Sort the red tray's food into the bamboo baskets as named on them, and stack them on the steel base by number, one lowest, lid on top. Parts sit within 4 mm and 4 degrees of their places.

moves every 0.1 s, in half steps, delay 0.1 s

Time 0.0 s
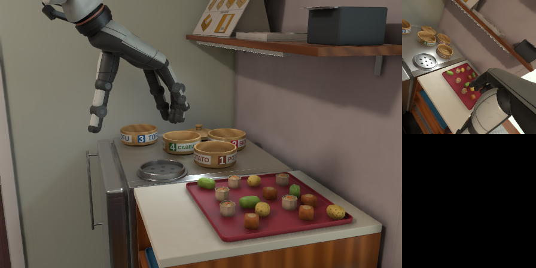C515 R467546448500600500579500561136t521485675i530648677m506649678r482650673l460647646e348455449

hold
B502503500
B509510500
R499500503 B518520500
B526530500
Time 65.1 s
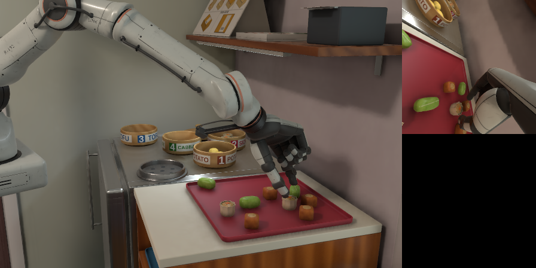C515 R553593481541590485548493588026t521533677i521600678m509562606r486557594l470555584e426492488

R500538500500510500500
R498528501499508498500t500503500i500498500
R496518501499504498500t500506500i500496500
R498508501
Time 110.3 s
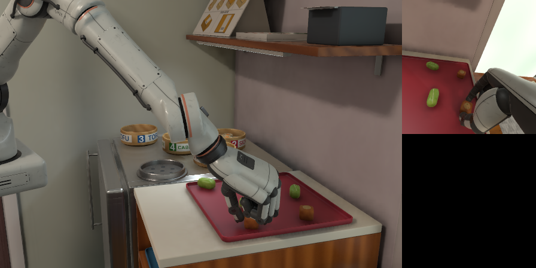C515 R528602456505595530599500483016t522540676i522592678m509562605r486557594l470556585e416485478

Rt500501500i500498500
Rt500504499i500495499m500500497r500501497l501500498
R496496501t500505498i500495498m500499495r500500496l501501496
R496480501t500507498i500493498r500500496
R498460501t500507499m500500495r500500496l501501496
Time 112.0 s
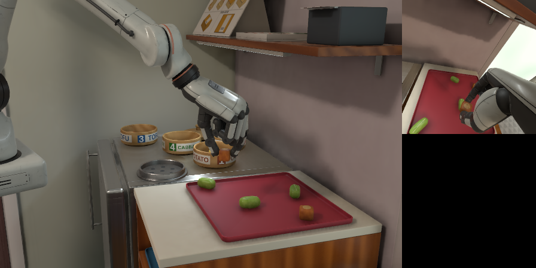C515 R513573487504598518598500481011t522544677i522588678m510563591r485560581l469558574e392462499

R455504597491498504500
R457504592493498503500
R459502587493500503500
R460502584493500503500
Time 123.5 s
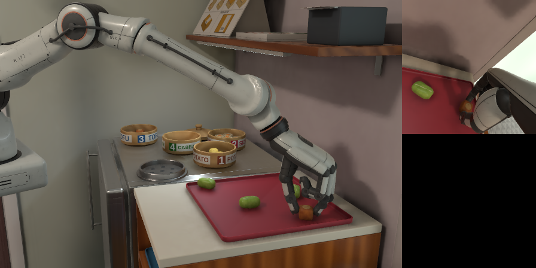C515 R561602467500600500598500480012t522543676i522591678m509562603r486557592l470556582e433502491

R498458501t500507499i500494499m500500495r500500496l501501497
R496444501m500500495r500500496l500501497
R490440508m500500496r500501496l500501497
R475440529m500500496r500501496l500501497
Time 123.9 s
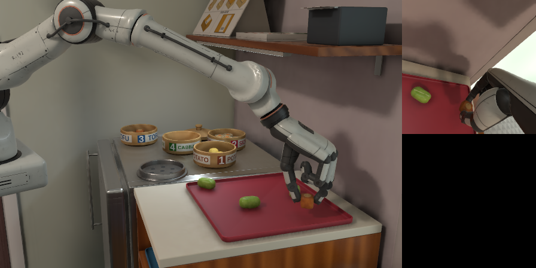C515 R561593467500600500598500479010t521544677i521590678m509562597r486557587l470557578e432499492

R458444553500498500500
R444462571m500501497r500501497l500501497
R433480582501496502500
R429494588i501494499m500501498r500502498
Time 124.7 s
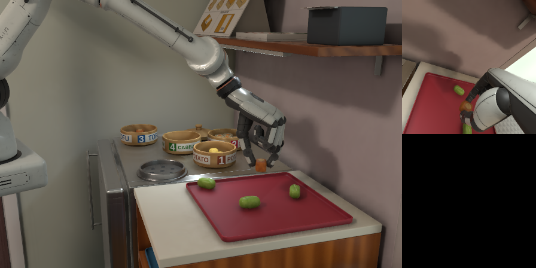C515 R536583498501600500599499484010t521545677i522589678m509563591r486559582l469559574e412474505

R428498591501496504500
R428498591501496502500
R430500590501494502500
R430500590
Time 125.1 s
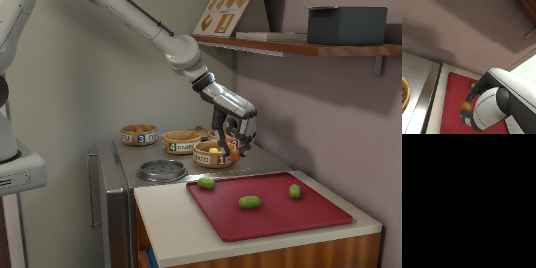C515 R521583518501600500599499486010t521545677i522589678m509563591r486559582l469559574e401466512

R429500588501496504500
R427500589501494502500
R428500591
R428500591501496504500
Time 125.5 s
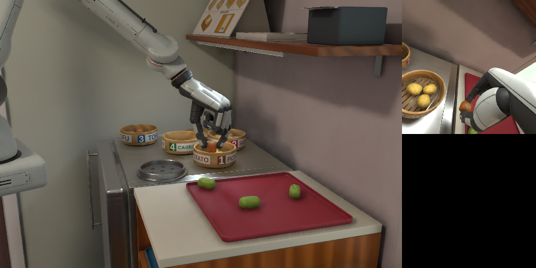C515 R506583537501600500599499490010t521545677i522589678m509563591r486559582l469559574e390461517

R430502590501496504500
R430502590501496502500
R430500590501494502500
R430500590
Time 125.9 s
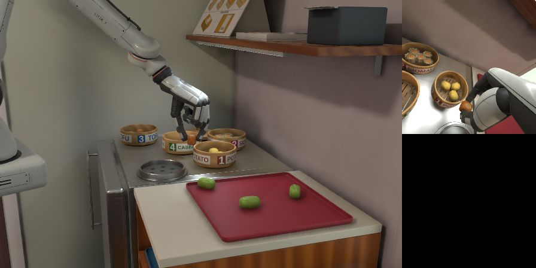C515 R491583556501600499600499492010t521545677i522589678m509563591r486559582l469559574e382459520

R429502588501496504500
R430502590501496504500
R429500588501496502500
R429500588501494502500
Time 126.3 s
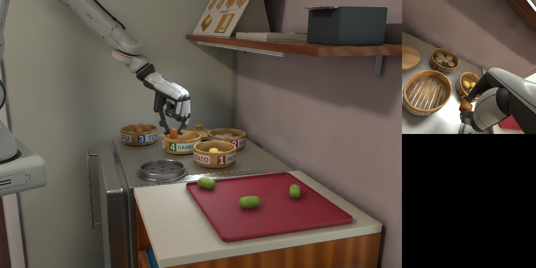C515 R476583576501600500600499495010t521545677i522589678m509563591r486559582l469559574e376458524

R432500589
R432500589501496504500
R430500590501494504500
R429500588
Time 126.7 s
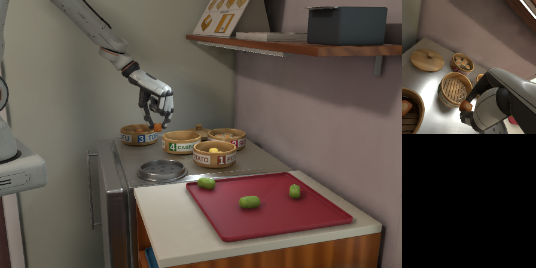C515 R461583595501600500600499498010t521545677i522589678m509563591r486559582l469559574e373458528

R431502587501496502500
R435506586501496502500
R442510577
R454518559
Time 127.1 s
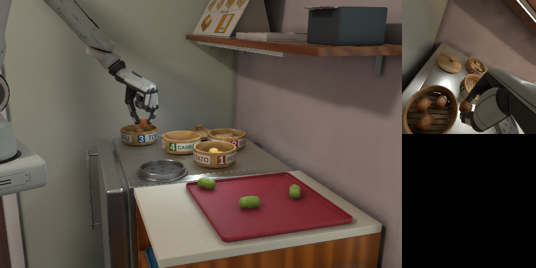C515 R447584614501600499600499501010t521545677i522589678m509563591r486559582l469559574e372460535

R468526538
R485540517
R495548504
R499546498
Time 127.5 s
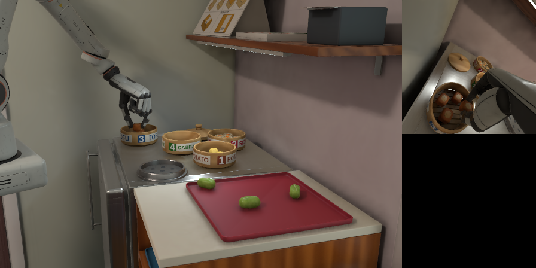C515 R441591622500600499600500501010t521545677i522589678m509563591r486559582l469559574e373462543

R501536497t501505499i500496499
R501524497t500502500i500499500
R499516496t500499500i500501500
R499506498t500498500i500501500
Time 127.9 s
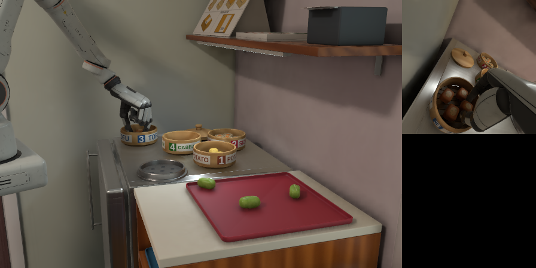C515 R441599622500600500600500501011t521544677i522590678m509563591r486559582l469559574e375465548

Rt500498500i500502500
Rt500498500i500502500
Rt500495500i500505500m500500502r500499502l500499502
Rm500500503r500497504l501497504
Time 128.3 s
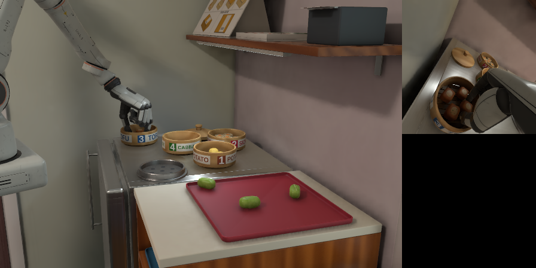C515 R441599622500600500600500501015t521542677i522593678m509563591r486559582l469559574e375465549

Rm500496507r500498509l500499503
R500498496m499499509l501497505
R502500493l501497504
Rm499502505r500500503l501498504
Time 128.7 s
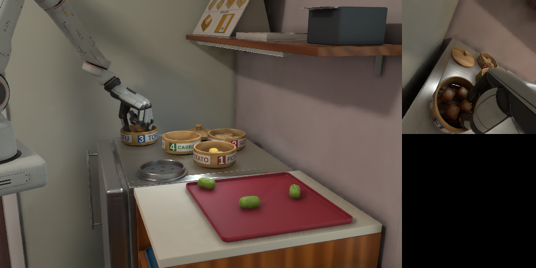C515 R441599622500600500600500501019t521538677i522597678m509561600r486557590l469556579e375465548

Ri499499500m500500503r500500503l501500503
Rm500500503
Rm500500503l500501502
R499488498l500501502
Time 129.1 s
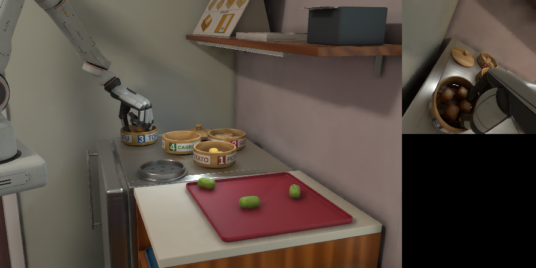C515 R441600622500600500600500501020t521538677i521597679m509561604r486557594l470555583e375465548

R499470498
R500456496t500496500i500502500
R506450489
R518458469
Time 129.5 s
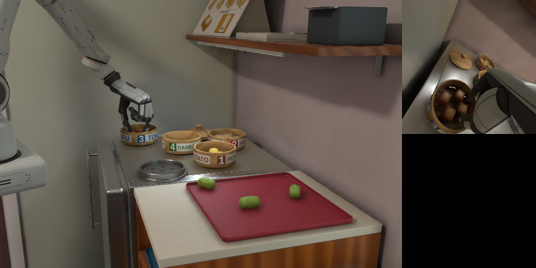C515 R441593621500600500600500501022t521536677i521598679m509561606r486557594l470556584e374464545

R534470444500504500500
R547484423500512500500
R554494412500520500500
R556500407500526500500
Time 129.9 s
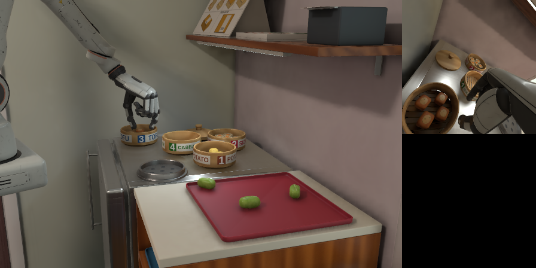C515 R450588608500600500600500495025t521534677i521598679m509562606r486557594l470556585e373460537

R560500406500528500500
R558502406497528499500
R558502408497528499500
R558500408499528498500
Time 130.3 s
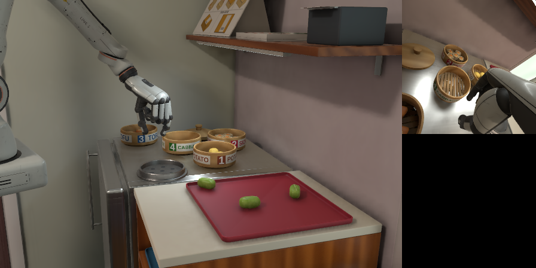C515 R462588588499600501597501475025t521534677i521598679m509562606r486557594l470556585e375459532

R558500406499528498500
R557502404497528499500
R558502406497528497500
R558502408497528497500
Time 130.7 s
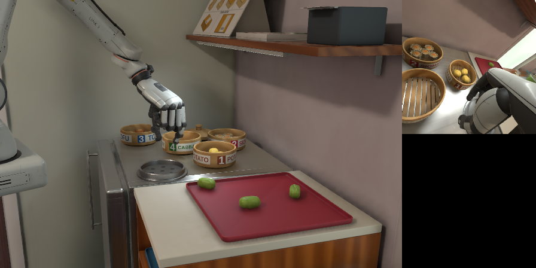C515 R475589568499600501589502455025t521534677i521598679m509562606r486557594l470556585e380459529

R558502408497528499500
R558502406497528499500
R558502406497528497500
R558502406499530496500
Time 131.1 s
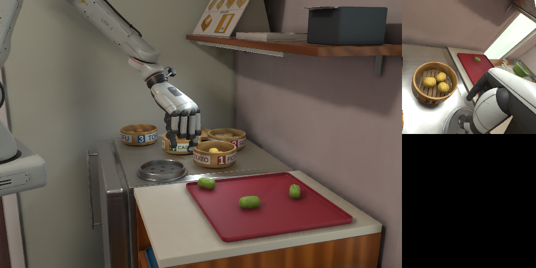C515 R488589548499600501578501438025t521534677i521598679m509562606r486557594l470556585e386461526

R558502408499530498500
R560502407497528499500
R558502406497528499500
R558502406497528499500
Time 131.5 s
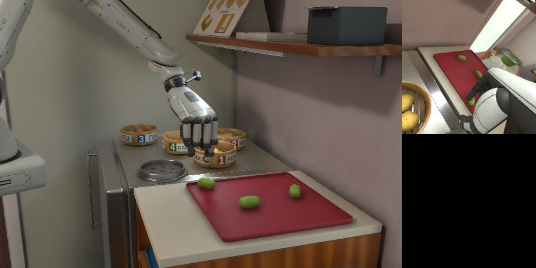C515 R501590528499600501563502423025t521534677i521598679m509562606r486557594l470556585e396465524

R560502406497528497500
R558502408497528497500
R557502409497528499500
R557502409497526499500
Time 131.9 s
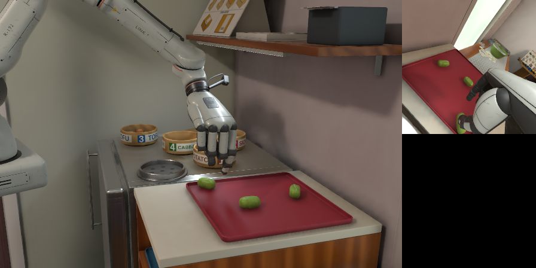C515 R514590507499600501545501411025t521534677i521598679m509562606r486557594l470556585e407470520

R557502411497526497500
R553502417497522497500
R545506429499514498500
R536508443499508498500
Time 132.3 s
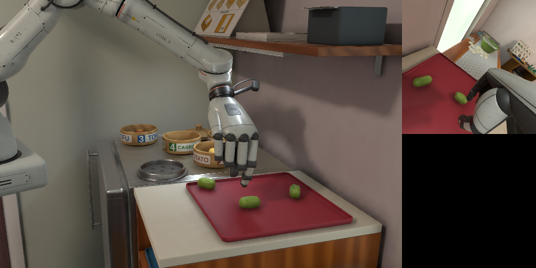C515 R526591489499600501529501404025t521534677i521598679m509562606r486557594l470556585e418479514

R523508461
R511506479
R503502492
hold
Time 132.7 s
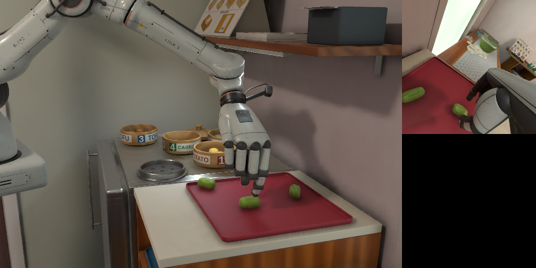C515 R530593481499600501527501404025t521534677i521598679m509562606r486557594l470556585e423485511

hold
hold
hold
hold
R495496504
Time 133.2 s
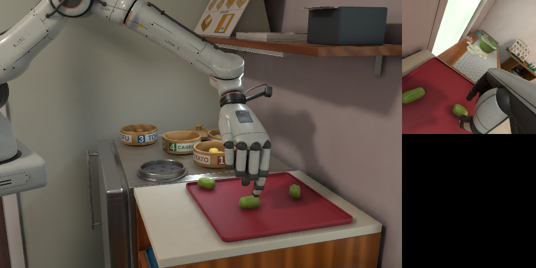C515 R531593481500600500527500404025t521534677i521598679m509562606r486557594l470556585e424485511

hold
hold
hold
R495518498
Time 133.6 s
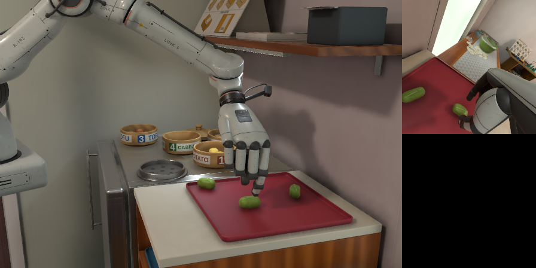C515 R530593481500600500527500404025t521534677i521598679m509562606r486557594l470556585e423484511

R495534498
R495540498
R497528499t500504500i500495500
R498518501t500507500i500493500
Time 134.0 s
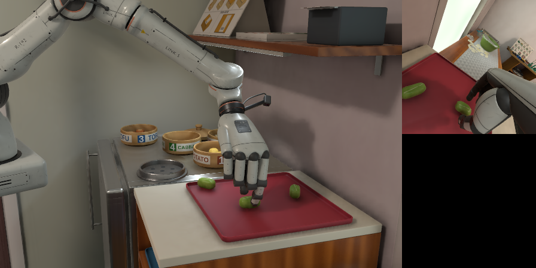C515 R530600481500600500527500404025t521534677i521598679m509562606r486557594l470556585e425486511

R498508501i500493500
Rt500505500i500493500
Rt500505500i500493500
Rt500505500i500492500
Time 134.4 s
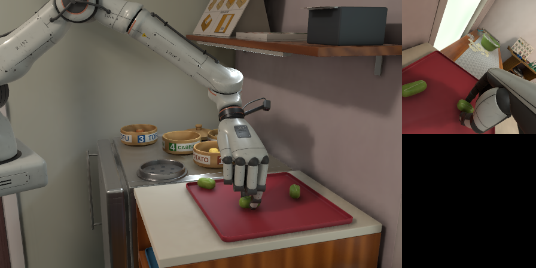C515 R530602481500600500527500404013t521541677i522590679m509561606r486557594l470556585e426488511

Rt500501500i500497499
Rt500504499i501494498m500500499r499500499l500500499
Rt501507498i502492497m500500495r500500496l500500496
Ri501494498l501500496
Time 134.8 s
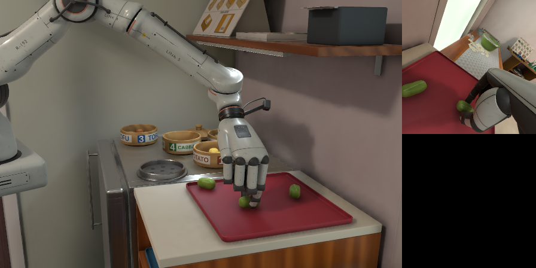C515 R530602481500600500527500404010t521542677i522586678m509562605r486557593l470556584e426488511

Rt501508498i501493498m500500495r500500496l501501496
R498494501m500500495r500500496l501501496
R498478501r500500496
R498460501m500500496r500501496l500501497
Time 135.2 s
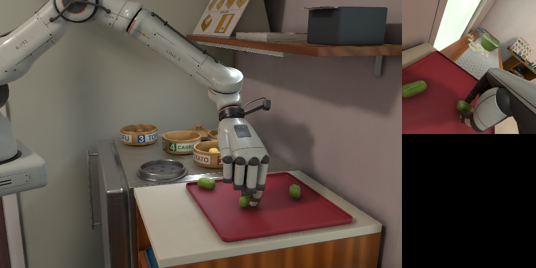C515 R530602481500600500527500404009t521544677i523585678m509562598r486557587l470557578e426488511

R496448501m500500496r500501496l500501497
R493446509
R483448534500496500500m500501496r499502498l500501498
R472458560500492500500
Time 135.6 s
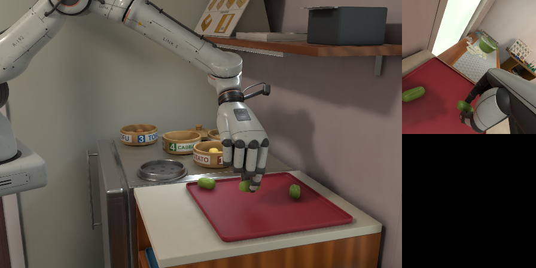C515 R529591483500600500527500404008t521544677i523585678m509562594r486558583l470558575e423484511

R461472580498484501500
R457486592500478500500r500502499
R455494597501478502500
R455496597501478502500
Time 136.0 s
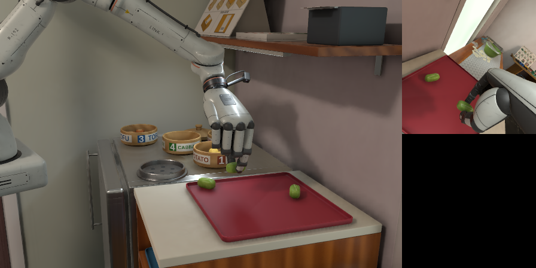C515 R521586501501600500540499408009t521544677i523585678m509563592r486560582l469558574e414475517

R455498597503476501500
R455500597503476501500
R455500597503476501500
R455498597501476502500
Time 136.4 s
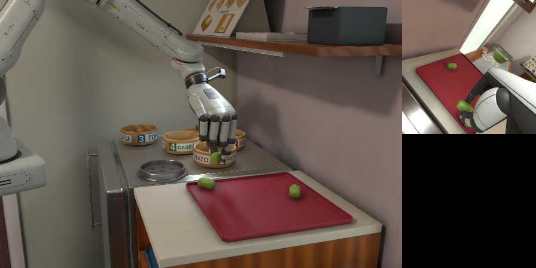C515 R512586522500600500555499417009t521544677i523585678m509563592r486560582l469558574e405470523

R456498597501476502500
R456498597503476501500
R456498597503476501500
R455498597503476501500
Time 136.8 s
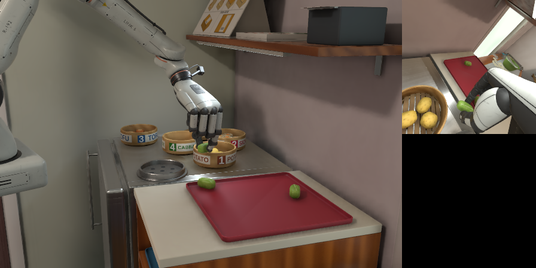C515 R502586544500600499570499428009t521544677i523585678m509563592r486560582l469558574e398467528

R456498595503476501500
R456498595503476501500
R456500597503476501500
R458500596503476501500
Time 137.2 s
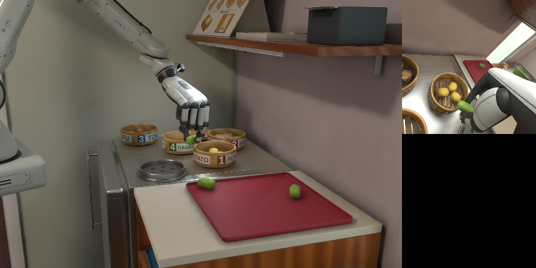C515 R493586565501600499581499442009t521544677i523585678m509563592r486560582l469558574e392465533

R458498596503476501500
R459498592503478501500
R463498581503484501500
R470498566503488501500
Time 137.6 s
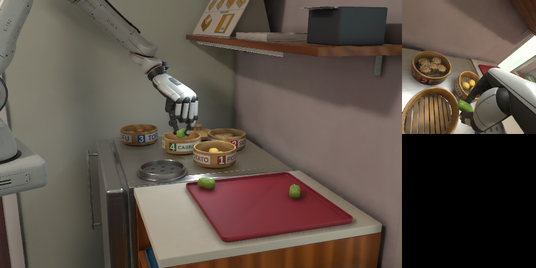C515 R484586586501600499590499456009t521544677i523585678m509563592r486560582l469558574e388465538

R478498547
R485500532
R493498516
hold
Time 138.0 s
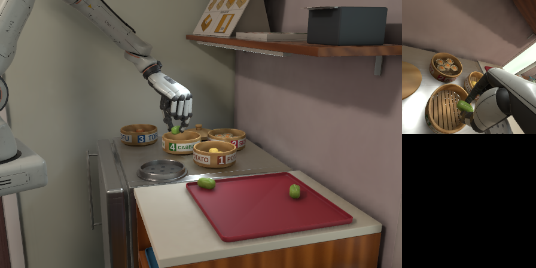C515 R479586596500600500592500460009t521544677i523585678m509563592r486560582l469558574e387466542

hold
hold
hold
hold
R500498496
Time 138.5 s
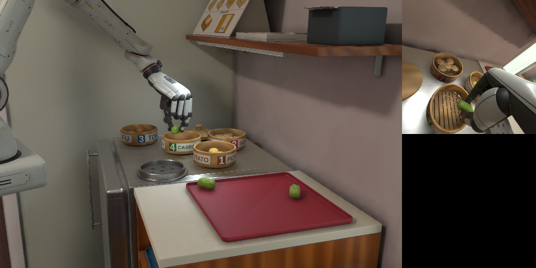C515 R480586596500600500592500460009t521544677i523585678m509563592r486560582l469558574e387466542

hold
R500500496
Rt502507498i500494499
hold
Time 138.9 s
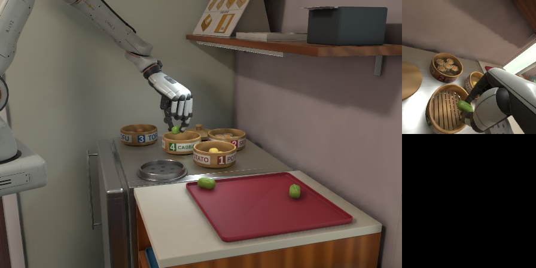C515 R480586596500600500592500460009t521544677i523585678m509563592r486560582l469558574e387466542

hold
R499516498
R499534498
R499546498
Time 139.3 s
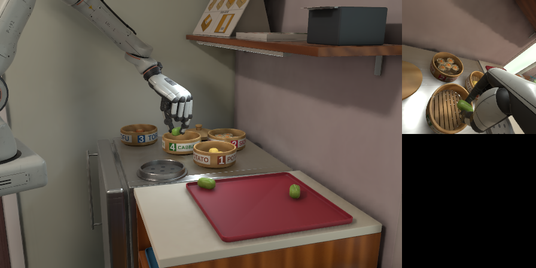C515 R480589596500600500592500460008t523545676i522586679m509563592r486560582l469558574e388467543

R499542498500500500500
R497534497
R497524497t500504499i501495498
R499516498t500501500i500498500
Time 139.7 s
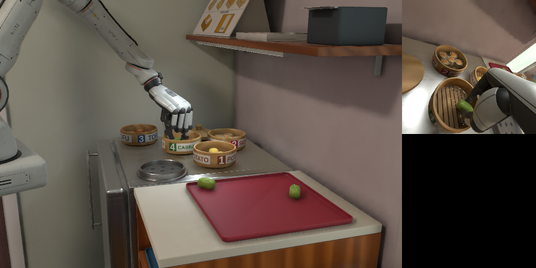C515 R480598596500600500591500460008t523545676i522586679m509563592r486560582l469558574e391470546

R499510498t500499500i500501500
Rt500499500i500502500
Rt500498500i500502500
Rt500498500i499502500
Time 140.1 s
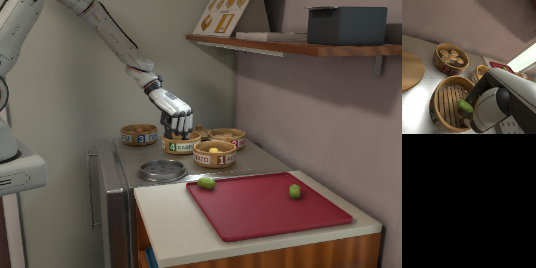C515 R480600596500600500592500460011t522543676i522588679m509563592r486560582l469558574e392471547

Rt500495500i499506500m500499502r500499502l500499502
Rt500493500i499508499m500501505r500500504l500500504
Rt500495500m500501506r500497508l500499505
Rt499498500m500500506r500498507l500500504
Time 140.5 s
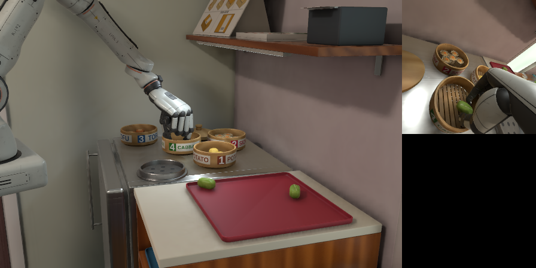C515 R480600596500600500592500460020t522537676i521594678m509563595r486560585l469558577e392471547

Rm500500505r500498506
R499496498i500499500l500500502
R499480498m499500503r500500503l500500502
R501462497t500497500i500502500m499500503l500500502
